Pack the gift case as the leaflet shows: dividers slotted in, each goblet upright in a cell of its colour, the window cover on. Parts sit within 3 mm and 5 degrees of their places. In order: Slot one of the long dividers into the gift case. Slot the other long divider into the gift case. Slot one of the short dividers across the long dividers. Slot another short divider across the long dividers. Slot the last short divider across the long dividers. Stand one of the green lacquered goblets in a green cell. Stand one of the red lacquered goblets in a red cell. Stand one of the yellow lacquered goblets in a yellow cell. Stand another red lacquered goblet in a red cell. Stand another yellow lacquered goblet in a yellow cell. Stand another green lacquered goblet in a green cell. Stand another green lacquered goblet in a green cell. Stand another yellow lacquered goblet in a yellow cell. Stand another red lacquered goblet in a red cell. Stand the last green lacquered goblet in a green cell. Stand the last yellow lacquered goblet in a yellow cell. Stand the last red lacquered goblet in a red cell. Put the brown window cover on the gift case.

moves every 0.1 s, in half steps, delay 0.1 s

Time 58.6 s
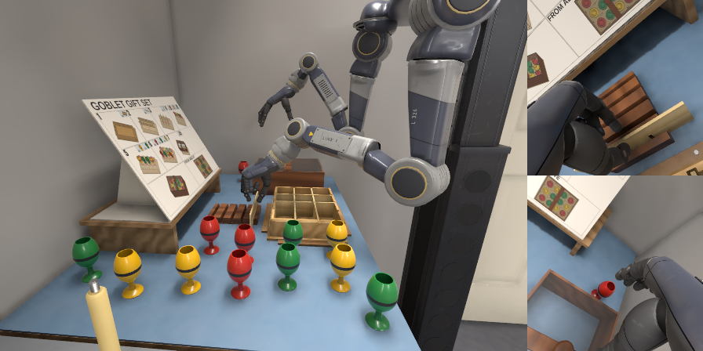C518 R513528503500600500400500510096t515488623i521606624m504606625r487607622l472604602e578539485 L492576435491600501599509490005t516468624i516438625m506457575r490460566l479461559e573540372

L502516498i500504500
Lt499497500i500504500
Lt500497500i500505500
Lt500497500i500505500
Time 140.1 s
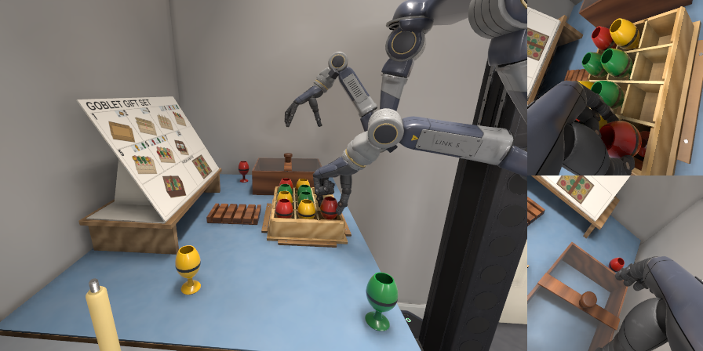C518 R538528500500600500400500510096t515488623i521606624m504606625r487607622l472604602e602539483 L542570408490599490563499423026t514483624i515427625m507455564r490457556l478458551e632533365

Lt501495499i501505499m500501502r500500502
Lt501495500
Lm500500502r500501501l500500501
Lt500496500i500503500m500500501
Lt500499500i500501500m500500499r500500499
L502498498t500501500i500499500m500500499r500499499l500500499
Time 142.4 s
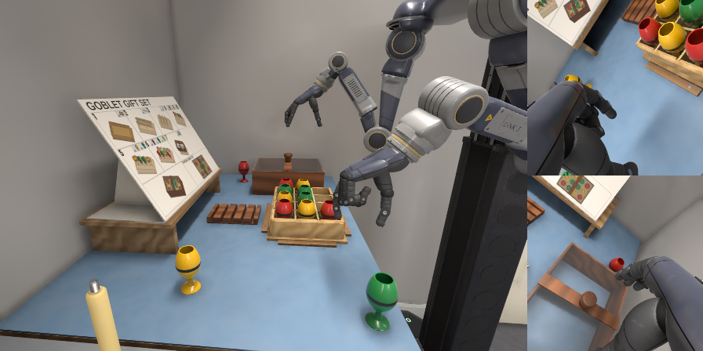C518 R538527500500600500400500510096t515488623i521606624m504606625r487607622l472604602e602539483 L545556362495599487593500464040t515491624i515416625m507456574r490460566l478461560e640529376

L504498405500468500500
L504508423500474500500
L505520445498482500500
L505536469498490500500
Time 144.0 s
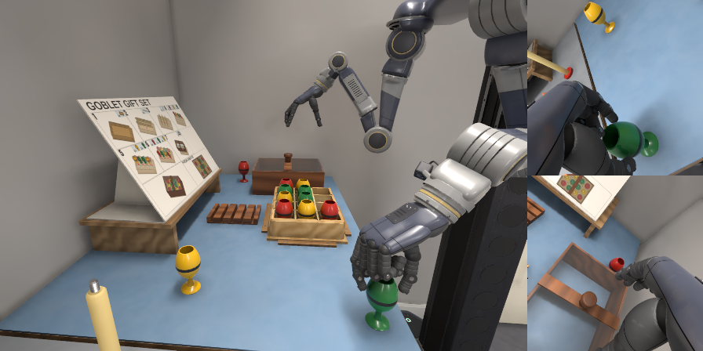C518 R538527500500600500400500510096t515488623i521606624m504606625r487607622l472604602e602539483 L546573338499599486600500490030t515485624i515424625m507456574r490460566l478461560e636531381

Lt500501500i500501500
Lt500496499i500504499m500500499l501500499
Lt501491499i501509499m500500497r500500497l501500497
L500494500t501488498i501511498
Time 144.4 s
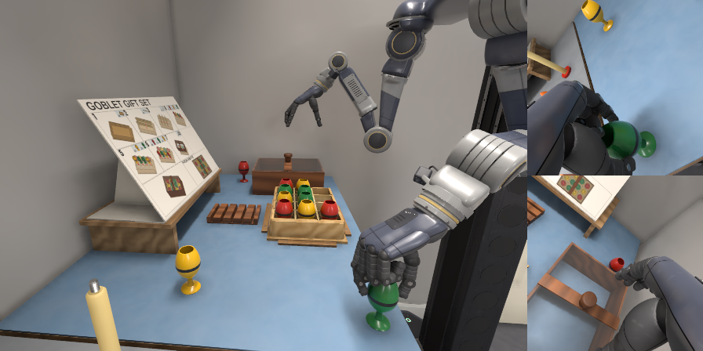C518 R538527500500600500400500510096t515488623i521606624m504606625r487607622l472604602e602539483 L546574338499599486600500490028t515484624i515426625m507456574r490460566l479461560e636531381

L500472504500502500500m500500497r500500497l501500497
L501448512500504500500t500487499i501512498m500500497r500500497l500500498
L503438526500506500500m500500497l500500498
L502440542500510500500m500500497r500500497l500500498
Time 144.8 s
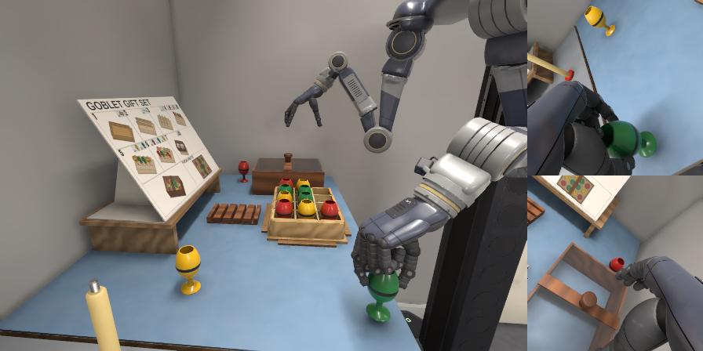C518 R538527500500600500400500510096t515488623i521606624m504606625r487607622l472604602e602539483 L546568339498599486599500488026t515483624i515427625m507456570r490460562l479461556e636531380

L500450562500516500500t501488498m500500497l500499498
L500460576500522500500m500500497r500499497l500499498
L499468589500524500500
L500474599502526500500t502488498m500500497r499499498l500499498
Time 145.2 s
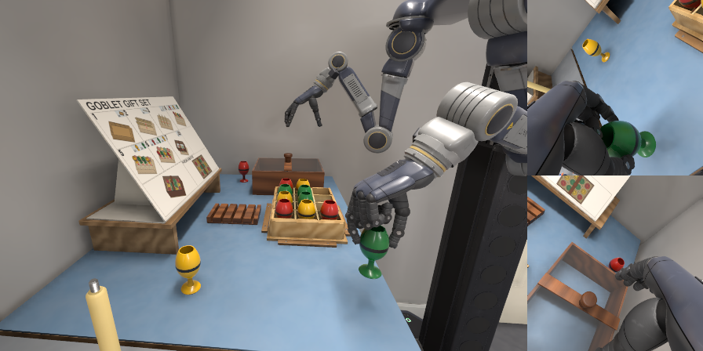C518 R538527500500600500400500510096t515488623i521606624m504606625r487607622l472604602e602539483 L545557352497599486597500477026t514482625i515427625m507456566r490460559l479460553e639530379

L500476600502528500500
L500476600500528500500
L500476600500528500500t501488498m500499499r500499499l500499499
L500478602502526500500
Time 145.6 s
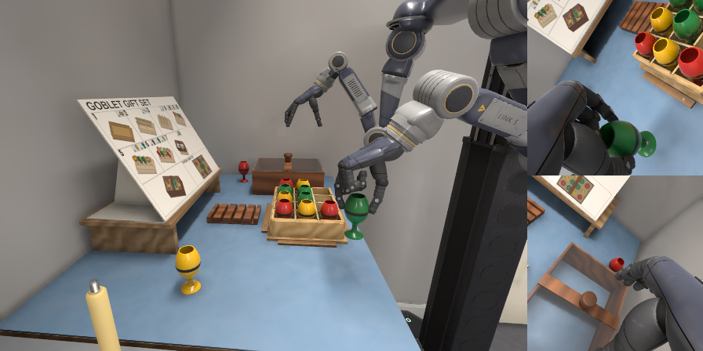C518 R538527500500600500400500510096t515488623i521606624m504606625r487607622l472604602e602539483 L545552374494599487591500458026t515482625i515427625m507456563r490459557l478459552e641529373

L498476601502526500500
L498476601502528500500
L500478600500528500500
L500480597500526500500
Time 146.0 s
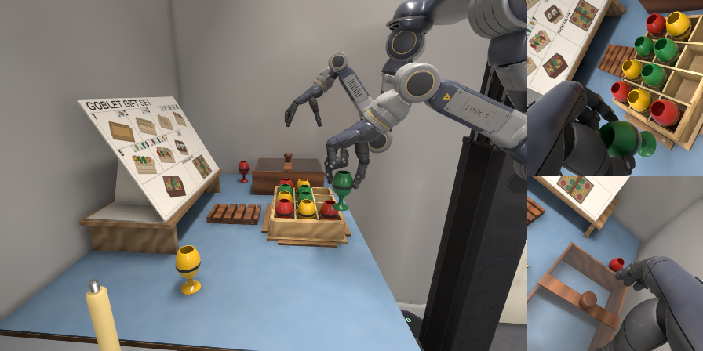C518 R538527500500600500400500510096t515488623i521606624m504606625r487607622l472604602e602539483 L544547396492599489580500440026t515482625i515427625m507455563r490458556l478458551e632533367

L501490586502524500500
L502504576502522500500
L502526560502516500500
L500544542502512502500
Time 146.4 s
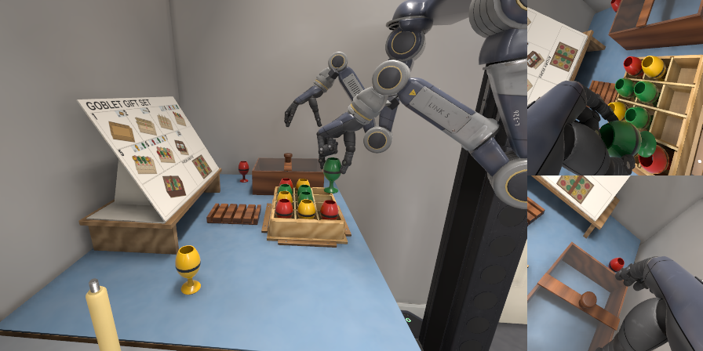C518 R538528500500600500400500510096t515488623i521606624m504606625r487607622l472604602e602539483 L544545416490599490568499427026t515482625i515427625m507455563r490458556l478458551e617538366

L502552524
L503550512500504500500
L502532504500502500500
hold
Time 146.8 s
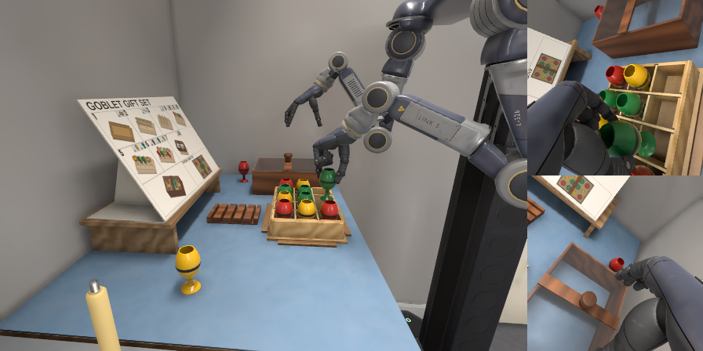C518 R538527500500600500400500510096t515488623i521606624m504606625r487607622l472604602e603539483 L544556422490599491563499423026t515482625i515427625m507455563r490458556l478458551e620538364

hold
hold
L502498498
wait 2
L502498498
hold
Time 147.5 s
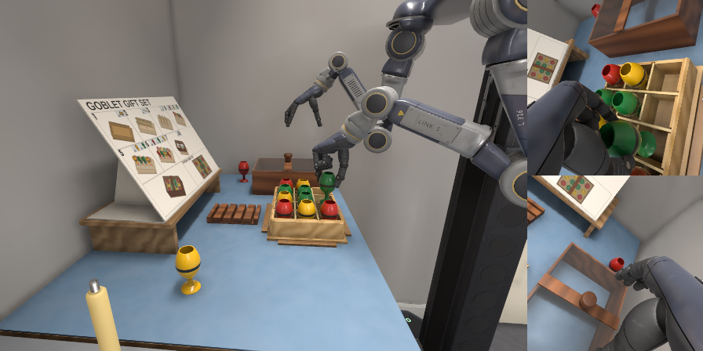C518 R538527500500600500400500510096t515488623i521606624m504606625r487607622l472604602e602539483 L544557422489599491563500423026t515482625i515427625m507455563r490458556l478458551e621537364

L502500498
hold
Lt500488498r500499500
L502510500t499490498i501510498
L502532502500500502500t499492499i501509499
L502550502t500493499i501508499
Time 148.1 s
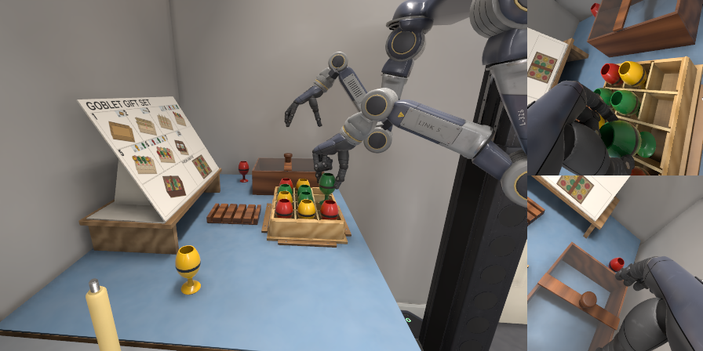C518 R538528500500600500400500510096t515488623i521606624m504606625r487607622l472604602e602539483 L544559422489599491563500423027t514482624i515427625m507455563r490457556l478458551e621537364

L502560500t501494499i501507499m500500501r500500501l501501501
L502554500i501506499m500500502l501501502
L504538500m500501503r500501502
L502520498t501494500
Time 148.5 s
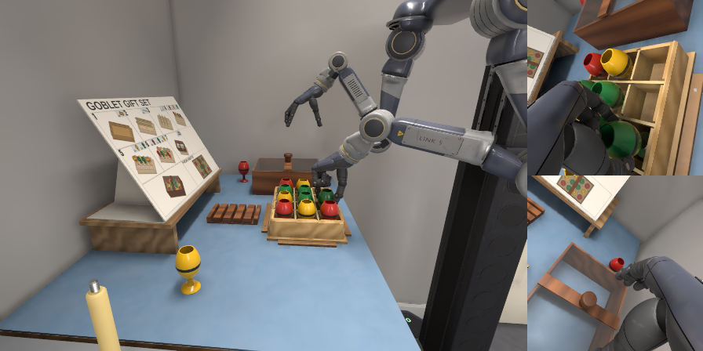C518 R538527500500600500400500510096t515488623i521606624m504606625r487607622l472604602e602539483 L544571423489599491563500423027t514483624i515427626m507455564r490457557l479459552e626535362

L502506498i500505499r500501502l500501501
Lm500500501l500501501
Lt501494499m500500501
Lm500500501l501500501
Lt500497500i500502500l500500501
L502498500t500500501i501500500m500500499l500500499
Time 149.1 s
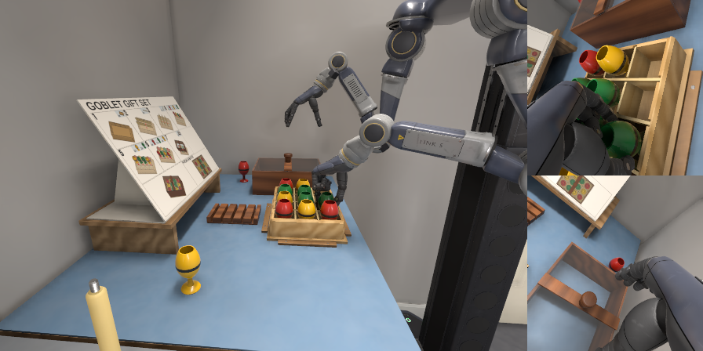C518 R538528500500600500400500510096t515488623i521606624m504606625r487607622l472604602e602539483 L544572422489599491563500423027t514483624i515427625m507456567r490459560l479460554e627535362

Lt500502500i500499500m500500499l500500499
L502496500t500503500i500497500
L502484500t500504500i500496500
L502462500t500507500i500491500m500500502r500500501l500500502
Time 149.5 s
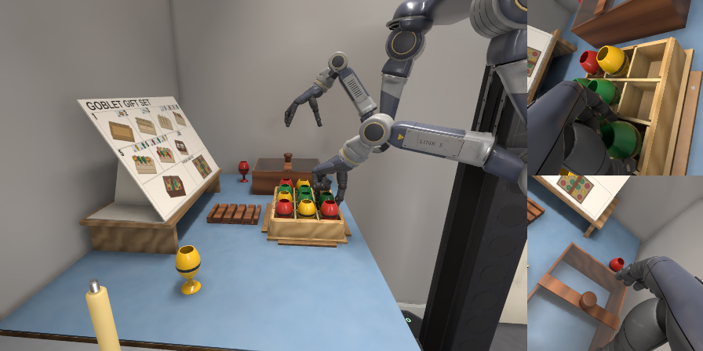C518 R538528500500600500400500510096t515488623i521606624m504606625r487607622l472604602e602539483 L544572423489599491563500423031t514486625i515424626m507456566r490459560l478460553e627535362

L500444496t501505500i500492500m500500505r500501503l501501502
L493430495500498500500m500500506r500502503l501502503
L480440482500492500500m500500505r500502503l501501503
L458462464500486500500r500500502l500500502
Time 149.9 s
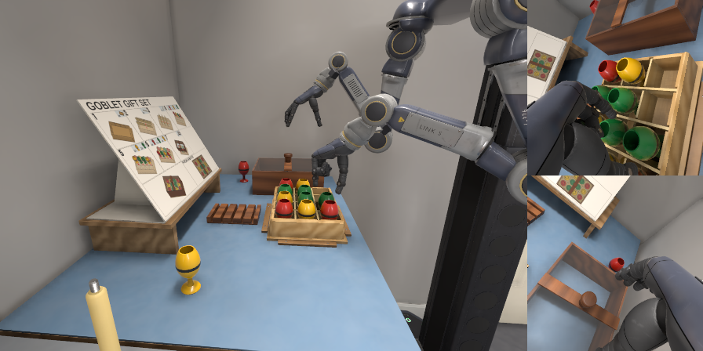C518 R538527500500600500400500510096t515488623i521606624m504606625r487607622l472604602e602539483 L542559422488599491564501423040t515491625i515416626m507456572r490460562l479462556e623537363

L437482450500480500500m500500502r500500502l500500502
L421494438500474500500t500499500
L417498430500472500500r500500502l500500501
L415498430500472500500l500499501
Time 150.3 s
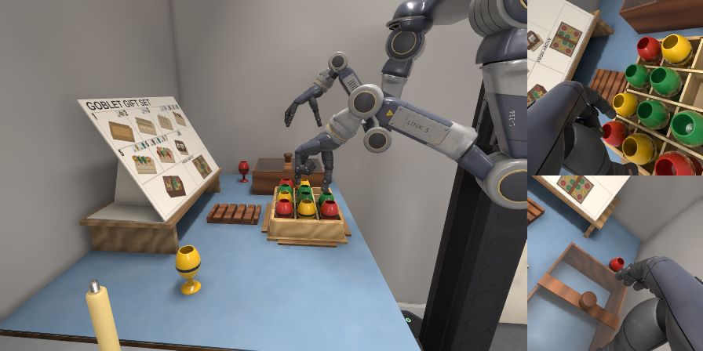C518 R538528500500600500400500510096t515488623i521606624m504606625r487607622l472604602e602539483 L528556410490599489576500435040t515491625i515416626m507456574r490460565l479462559e615539368

L415498430500472500500
L415498430500470500500
L415496430498470500500
L415496430498472502500
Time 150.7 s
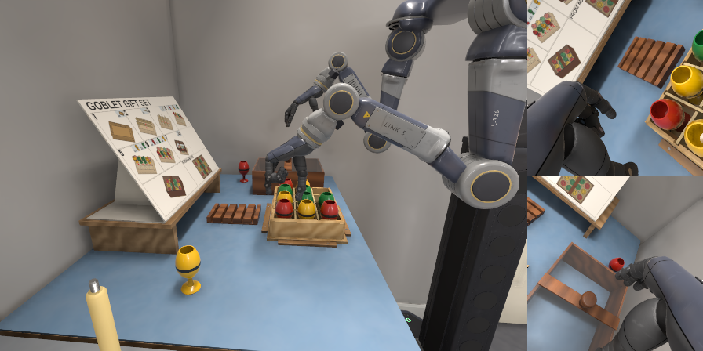C518 R538527500500600500400500510096t515488623i521606624m504606625r487607622l472604602e603539483 L509556395494599488588500453040t515491625i515416626m507456574r490460566l479461559e602540371

L415498432500472502500
L415498432500472502500
L413496430500472502500
L415496430500472500500e425480490
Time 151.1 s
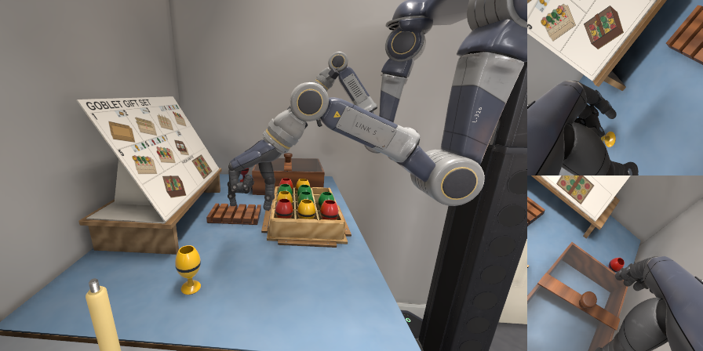C518 R538527500500600500400500510096t515488623i521606624m504606625r487607622l472604602e603539483 L489555380496599486596500473040t515491625i515415626m507456574r490460566l479461559e587539372

L415496432500470500500
L415498430498470502500
L424504439498474502500
L441512452500480502500
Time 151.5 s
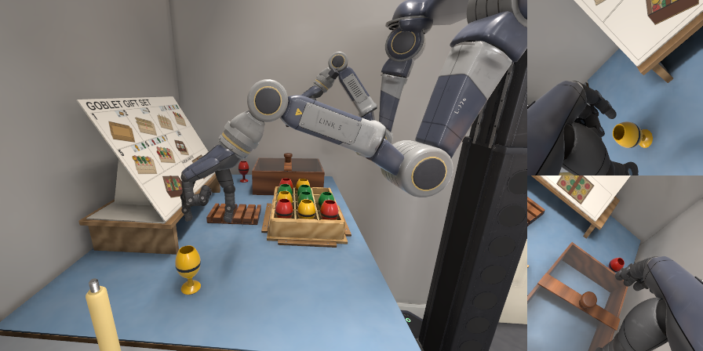C518 R538527500500600500400500510096t515488623i521606624m504606625r487607622l472604602e603539483 L470555365500599486600499494040t515491625i515415626m507456574r490460566l479461559e570533370

L461526468500488502500
L482542484498494502500
L497540494
L502520502
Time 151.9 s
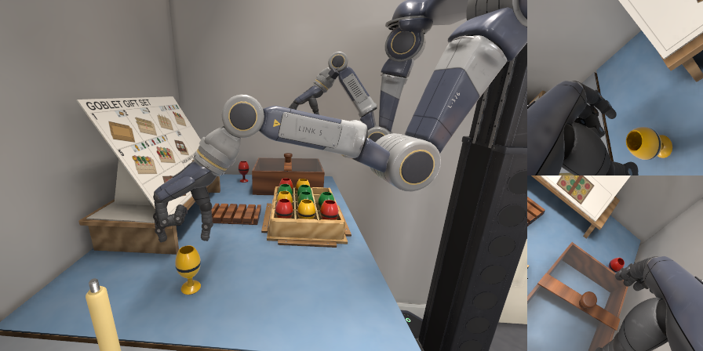C518 R538527500500600500400500510096t515488623i521606624m504606625r487607622l472604602e603539483 L463562358501599486600500503040t515491625i515415626m507456574r490460566l479461559e563530369

L502504502500500500500
hold
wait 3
L502496502
hold
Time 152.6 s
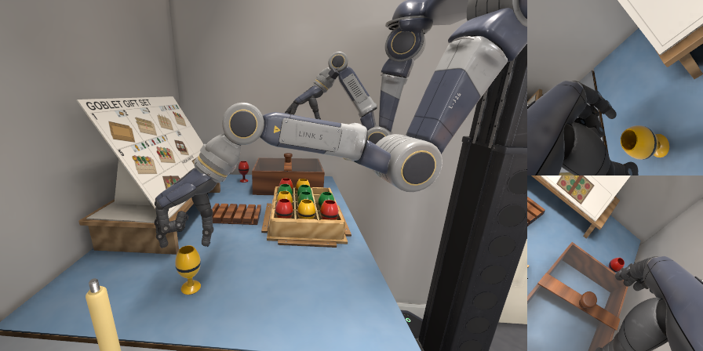C518 R538527500500600500400500510096t515488623i521606624m504606625r487607622l472604602e603539483 L463564359501599486600500503040t515491625i515415626m507456574r490460566l479461559e564530369

hold
hold
L502520502t500497500i500505500
L504542502
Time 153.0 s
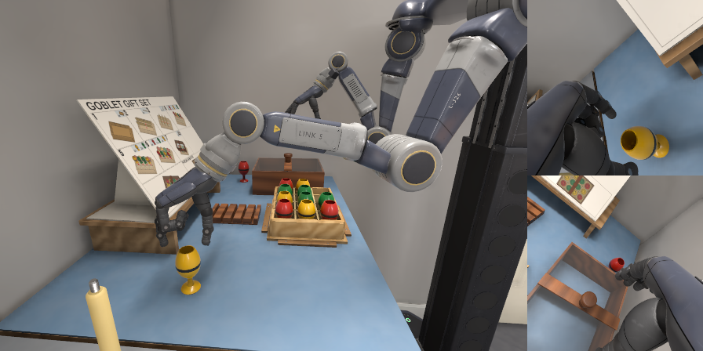C518 R538527500500600500400500510096t515488623i521606624m504606625r487607622l472604602e603539483 L463564359500599486600500503040t515491625i515416626m507456574r490460566l479461559e564530369

L504550502t500497500i500505500
L504542502t500497500i500505500
L504524502t500497500i500505500
L502506500500500502500t500497500i500505500
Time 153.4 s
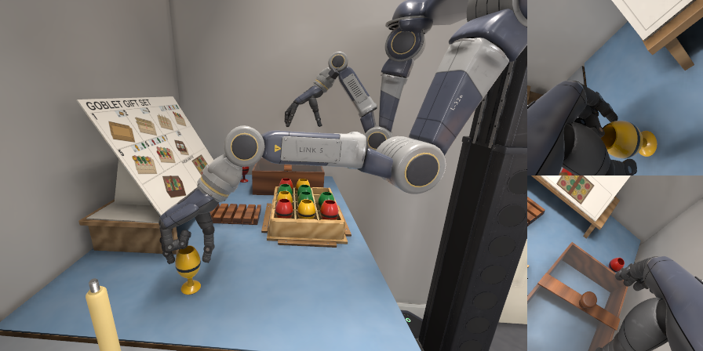C518 R538527500500600500400500510096t515488623i521606624m504606625r487607622l472604602e603539483 L463574359501599486600500503032t515487625i515423626m507456574r490460566l479461559e566531369

Lt500496500i500506500
Lt500496500i500506500
Lt500499500i500502500
L502494500t500495499i501505499m500500499r500499499
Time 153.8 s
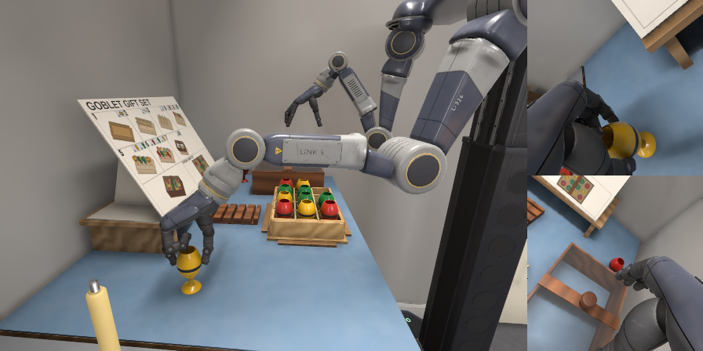C518 R538527500500600500400500510096t515488623i521606624m504606625r487607622l472604602e603539483 L463574359500599486600500503028t515485625i515427626m507456574r490460566l479461559e567532369

L504470504t500490498i501509498m500500497r500500497l500500497
L509444507500502500500t501488498i502512497l501500497
L520430516500506500500m500500497r500500497
L529432525500508500500t501487498i501512497m500500497r500500497l501499498
